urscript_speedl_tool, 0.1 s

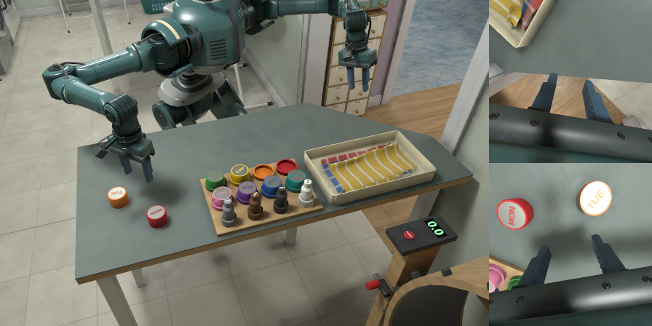R -306 727 770, -1 100 0, -89 -1 46, 62. L 357 678 1114, 18 97 -17, -70 25 67, 39. Base. Camera 822, -2 67 74, 100 2 0

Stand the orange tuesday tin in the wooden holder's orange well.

speedl(in_tool([0.096, 0.115, 0.015, 0.00, 0.00, 0.00]), a=5) # right
rq_move(111) # right
speedl(in_tool([0.000, 0.000, 0.000, 0.00, 0.00, 0.00]), a=5) # left
rq_move(165) # left
set_base([0.000, 0.000, 0.00])
